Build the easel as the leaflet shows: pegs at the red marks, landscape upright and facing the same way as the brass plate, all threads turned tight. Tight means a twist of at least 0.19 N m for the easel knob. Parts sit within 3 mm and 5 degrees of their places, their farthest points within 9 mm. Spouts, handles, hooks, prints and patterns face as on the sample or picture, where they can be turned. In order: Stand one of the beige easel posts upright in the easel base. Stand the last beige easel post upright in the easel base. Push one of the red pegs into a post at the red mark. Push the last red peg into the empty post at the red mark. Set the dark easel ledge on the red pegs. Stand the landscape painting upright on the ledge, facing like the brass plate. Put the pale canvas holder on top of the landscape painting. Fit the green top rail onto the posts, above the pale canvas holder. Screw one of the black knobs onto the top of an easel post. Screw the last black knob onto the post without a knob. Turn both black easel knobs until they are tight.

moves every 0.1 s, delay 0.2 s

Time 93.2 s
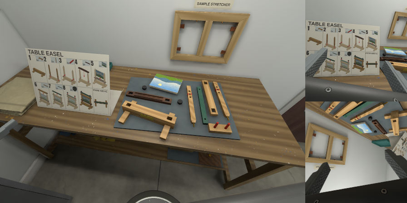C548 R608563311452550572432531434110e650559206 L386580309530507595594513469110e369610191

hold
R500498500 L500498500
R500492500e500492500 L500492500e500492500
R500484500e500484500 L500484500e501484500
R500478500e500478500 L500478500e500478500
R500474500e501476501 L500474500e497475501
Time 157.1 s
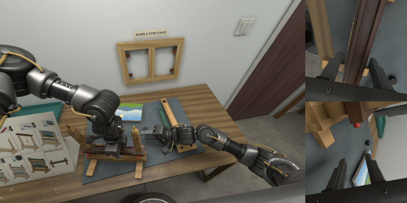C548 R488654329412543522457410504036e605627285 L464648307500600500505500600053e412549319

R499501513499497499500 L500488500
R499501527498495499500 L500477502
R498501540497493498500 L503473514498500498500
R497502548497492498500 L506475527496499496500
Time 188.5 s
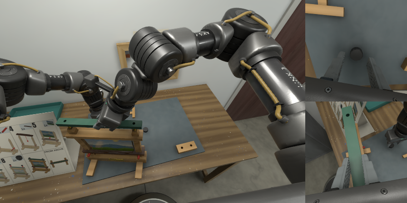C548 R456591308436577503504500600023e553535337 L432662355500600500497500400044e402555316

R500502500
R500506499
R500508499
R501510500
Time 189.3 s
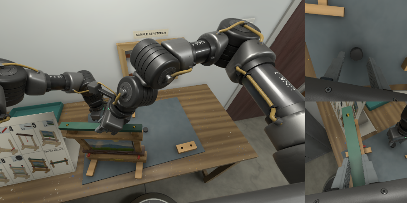C548 R456597308435576502503500600023e553540338 L432662355500600500497500400044e402555316

hold
R500501500500500500517 L500508500
L499517500
L499520499500500501500
L499517499
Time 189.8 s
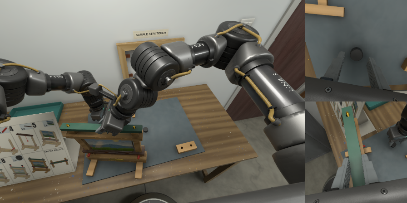C548 R456598308435576502504500600026e553542338 L431664355500600500497500400044e402558316

L500510499
hold
hold
L500500500500500500479
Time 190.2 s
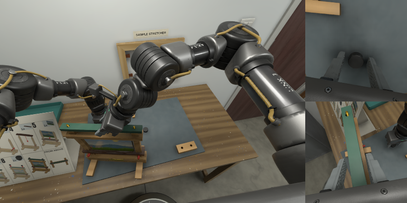C548 R456598308435576502504500600040e553542338 L431670355499600500497500400044e404561316

hold
hold
hold
hold
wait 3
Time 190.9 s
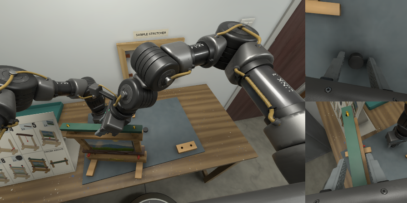C548 R456598308435576502503500600040e553542338 L431670355499600500497500400044e404561316

hold
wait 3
R500488500 L500489500
R501477501500499499500 L500477498
R505475507502496497500 L499466492502495499500
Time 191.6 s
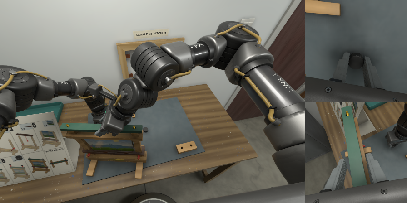C548 R456598308435576502504500600040e553541338 L431670355499600500497500400027e404560316

R511481515505493495500 L499461485503490498500
R516491524506489493500e518482498 L499456482504486497500
R520503530507487491504e517490499 L500454481504484497500
R522516531507486490500e512498500 L501453481503484497500
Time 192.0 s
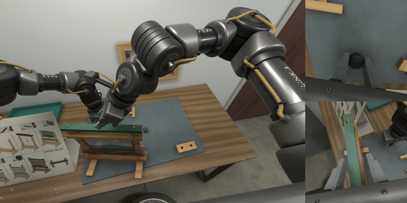C548 R459589313439579501496495600040e558532337 L431655351501600504507504400027e393549312

R522526529507486490500 L502453481502483496500
R521532526507486490500 L502453480501482496500
R519537523507485490500 L502453480500482497500
R517539519507485490500 L502455481500483498500e492469486
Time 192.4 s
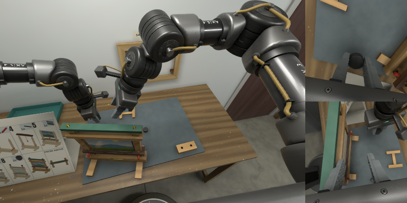C548 R468597325451587498474488596044e562533337 L431634343505599510532508405027e382537304

R517542517506485490500 L503456482499482498500
R517545515506485490500 L504457482498482498500
R517547514506486490500 L503459482497482498500
R516549513505486489500 L502460481497482499500e499469485
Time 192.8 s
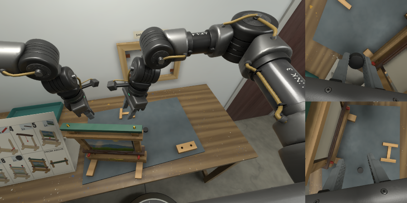C548 R476614334465594496451485586044e559539338 L432615335505599511555506417027e379524298

R516549512505485489500e482516500 L501463479497482500500e503463483
R516550512505485490500e481517499 L500467475496483500500e503467483
R516551511504486490500 L499471471495483500500e499475483
R515550511503487490500 L495480469494483501500e497480483
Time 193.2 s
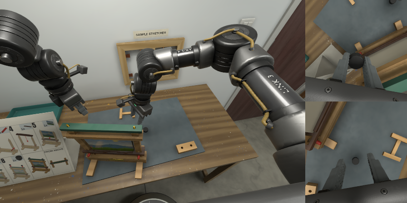C548 R483635339481598497431489572044e552547338 L433598326504599509576503435027e379510291

R514548511503488490500 L493488468494484502500e498480482
R511538510502490492500 L493495473495487502500e498486486
R509527507501493494500 L495499480496487501500e497493492
R505514504501496497500 L497500489497474500500e498498497
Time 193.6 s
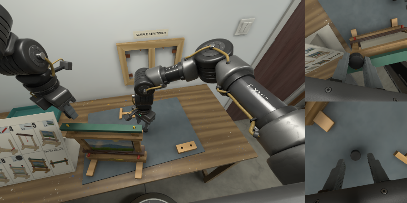C548 R489656344496600499418497557044e543557337 L431591313501600503589500454027e378502283

R502505501 L499500497499458500500e500499499
L501500500500450500500
L501500500500448500500
L500500500500448500500
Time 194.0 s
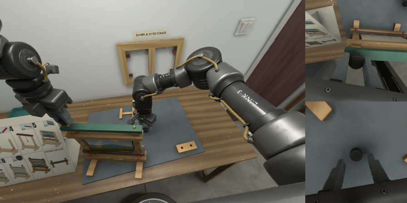C548 R491662345500600500415500552044e542559336 L429591309500600500600500498027e377502283

L500500500500448500500e501498499
L500500500500447500500
L500500500500447500500
L501499500500448500500
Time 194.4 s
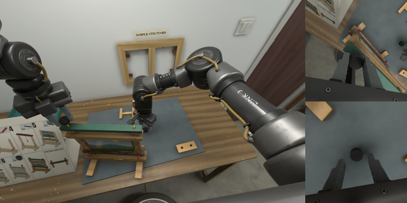C548 R491662345500600500415500553044e542559336 L430591309500600500573500568027e377502283

L500500500500449500500e502498500
L500500500500447500500
L500500499500447500500
L500499499500448500500e501499500
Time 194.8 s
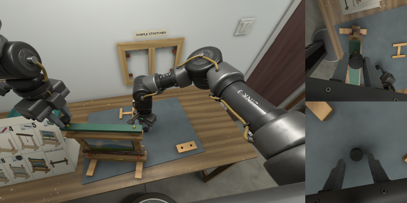C548 R491662345500600500415500553044e542559336 L430591309500600500505500600027e377502283

L500500500499448500500
L500500500500449500500
L500500500500452500500e501499499
L500500500500468500500
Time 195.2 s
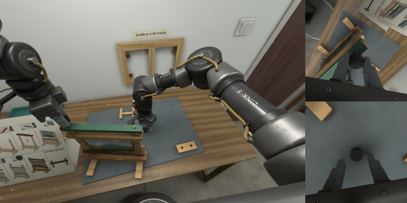C548 R491662345500600500415500553044e542559336 L430591309500600500441500581027e377502283

hold
hold
L501499500500500500500
hold
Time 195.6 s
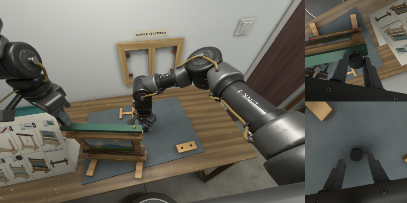C548 R491662345500600500415500553044e542559336 L430591309500600500411500545027e377502283

L500500500
R500501500
R500508500
R500516500
R499519500
R499518500
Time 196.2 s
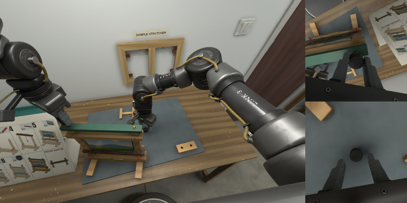C548 R491664345500600500415500553044e541562336 L430591309500600500411500545027e377502283

R500511500
hold
hold
R500500500500501500479
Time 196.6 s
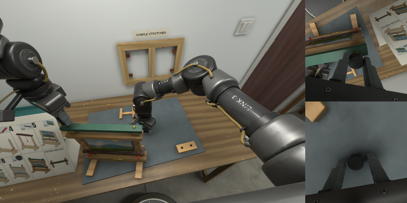C548 R491670345500600500415500553044e540565335 L430591309500600500411500545027e377502283

R500500500
hold
hold
hold
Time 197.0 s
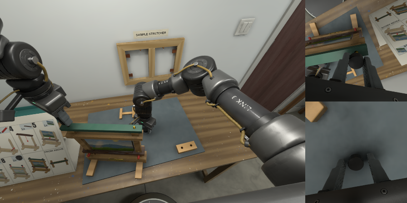C548 R491670345500600500415500553031e540566335 L430591309500600500411500545027e377502283

hold
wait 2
L500500499500497500500
L500500499500493500500
L500501499500489500500
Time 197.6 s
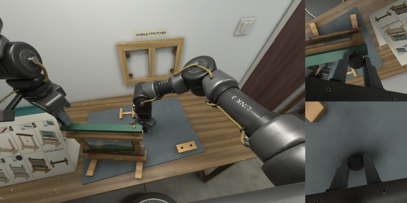C548 R491670345500600500415500553027e540566335 L430591309500600500411500545027e377502283

L500501499500487500500
L499501499500487500500
L499501499500488500500
L499501499501491500500
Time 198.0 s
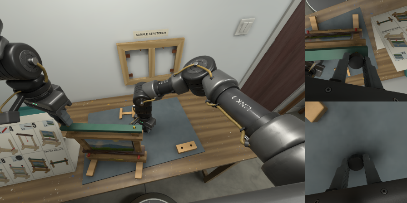C548 R491670345500600500415500553027e540566335 L429591309500600500404500527027e377502283

L500501499501493500500
hold
hold
L500502500
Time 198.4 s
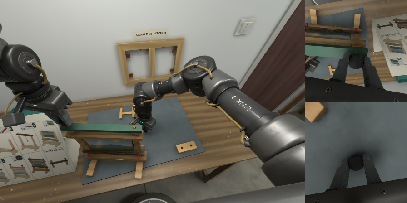C548 R491670345500600500415500553027e540566335 L429592309500600501401500517027e377503283

L500504500
L500505499
L500504499
L500502500
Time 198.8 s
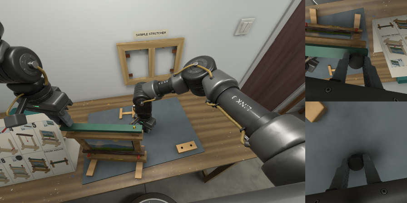C548 R491670345500600500415500553027e540566335 L429593308500600500401500517027e376504283

hold
hold
hold
R500488500
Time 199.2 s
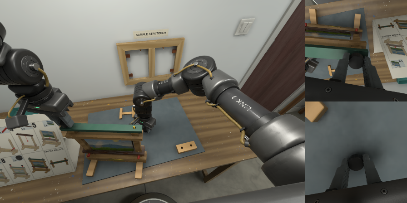C548 R491670345500600500415500553027e540566335 L429594309500600500401500517027e376504284

R500475499500498500500
R499463498500493501500
R497457495500488501500
R495451493501484501500
R493449490500482501500e504457500
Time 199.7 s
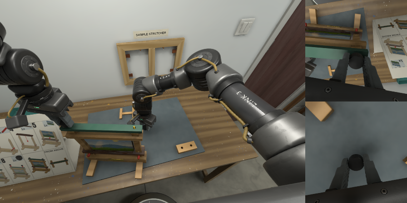C548 R490659345499600500412499547027e543555337 L429594309500600500401500517027e376504284

R493449489500482501500e502455497
R492448488500482501500
R492449486500482500500
R491449485500481500500
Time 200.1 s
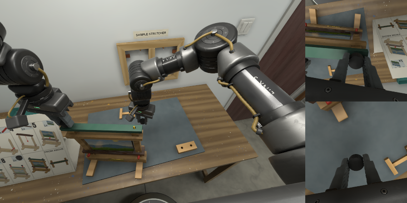C548 R487637340497600501403497523027e544537336 L429594309500600500401500517027e376504284

R491450484500481500500
R491453482500482500500
R492454479500481500500
R493456477500481499500
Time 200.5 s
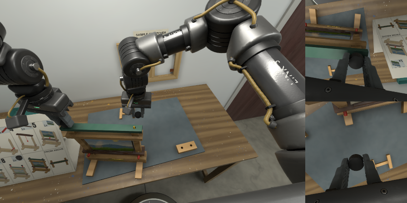C548 R484615334496600501400496495027e543520331 L429594309500600500401500517027e376504284

R495459472500481499500e496465482
R498464468500482499500
R504474464500482498500
R509483463500483498500
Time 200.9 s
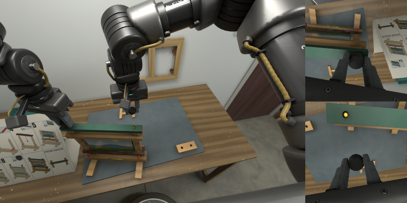C548 R481597323497600501405498467027e542506324 L429594309500600500401500517027e376504284

R511493468499486498500
R510500477499487499500
R506502488499473499500
R502501496500456500500
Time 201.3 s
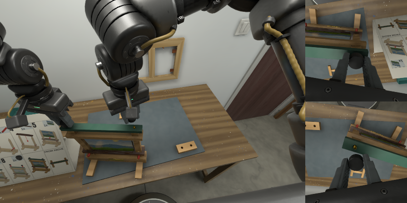C548 R485590309500600500416500446027e543501321 L429594309500600501401500517027e376504284

R500500500500449500500e500492495
R500500500500447500500
R500500500500446500500
R500500500500446500500
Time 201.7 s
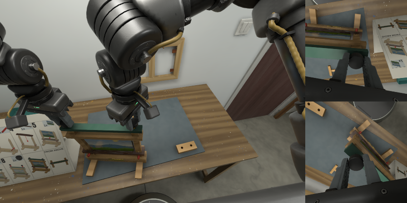C548 R485591307500600500463500407027e542498319 L429594309500600500401500517027e376504284

R500500500499447500500e500493495
R500500500499447500500
R500499500500447500500
R500499500500446501500
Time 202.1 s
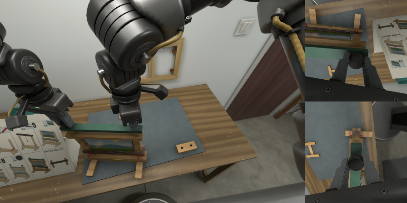C548 R485591306500600500532500405027e542497318 L429594309500600500401500517027e376504284

R501500500500446500500
R501500500500446500500e499493493
R500500500500446500500
R499500500500450500500
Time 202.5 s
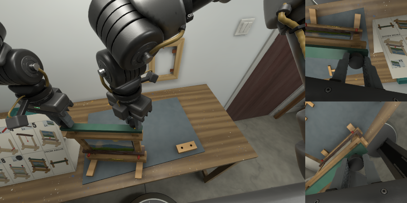C548 R486591306500600500594500466027e542493315 L429594309500600500401500517027e376504283

R500500500500469500500
R500500500500488500500
hold
R500500500500500500500
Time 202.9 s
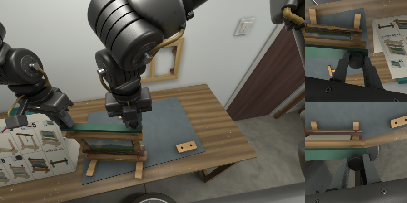C548 R486591306500600500597500523027e542492314 L429594309500600500401500517027e376504284

R500500500500499500500
R500500500500495500500
R500501500500491500500
R500502500500487500500
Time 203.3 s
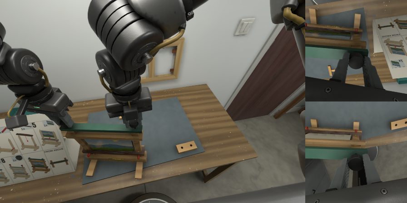C548 R486591307500600500597500526027e542492314 L429594309500600500401500517027e376504283

R499502500500485500500
R499501500500486500500
R500501500500490501500
R500501500500495501500
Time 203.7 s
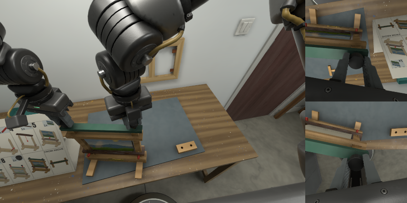C548 R485592307500600500590500543027e541492314 L429594309500600500401500517027e376504283

R500501500500498500500
R500502500
R500503500
R500504500
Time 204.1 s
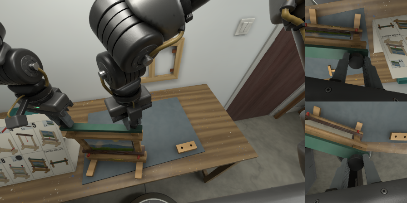C548 R485592307500600500587500549027e541492314 L429594309500600500401500517027e376504283

R500504500
hold
R500501500
hold
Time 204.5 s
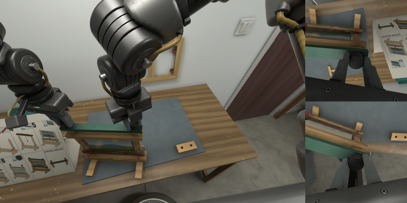C548 R485594307500600500587500549027e540493315 L429594309500600500401500517027e376504283

hold
R500500499500523500500e500500500 L500501500500523500500e501498500
R500500499500546500500 L500501500500546500500
R500500500500555500500 L500501500500555500500
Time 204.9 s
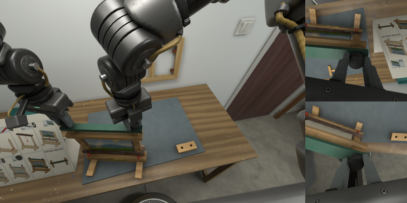C548 R485594307500600500593500537027e540493315 L429594309500600500404500530027e376504283

R500500501500557500500 L500501500500557500500e500501500
R500500500499557500500 L501501500500557500500
R500500500500556500500 L501501500500557500500
R500500500500556500500e501504504 L501501500500557500500e501500501
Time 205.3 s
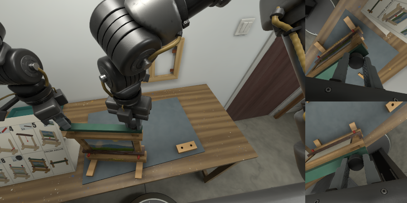C548 R485594307500600500591500458027e541496317 L429594309500600500456500590027e376504283

R500500500500556500500 L500501500500556500500
R501500500500557500500 L500501500500556500500
R501500500500557500500 L500501500500557500500
R500500500500556500500e501505503 L500501501500556500500e500500500
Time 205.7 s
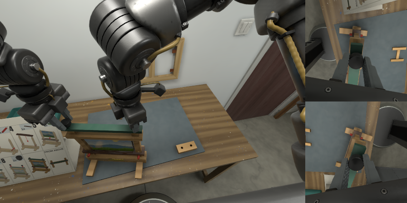C548 R485594307500600500539500408027e541498319 L429594309500600500528500596027e376504284

R500500500500556500500 L500501500500556500500
R500500499500556500500 L500501500500556500500
R500500499500557500500 L500501500500557500500e500500501
R500500500500556500500 L500501500500556500500
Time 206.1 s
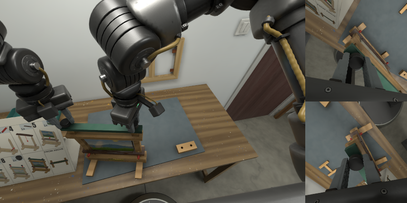C548 R485594307500600500449500414027e541501321 L429594309500600500594500535027e376505284

R500500500499556500500e501505503 L500501500500557500500
R500500500499556500500 L500501500500557500500
R500500500500557500500 L500501500500556500500e500500500
R500500500500557500500 L500501500500556500500
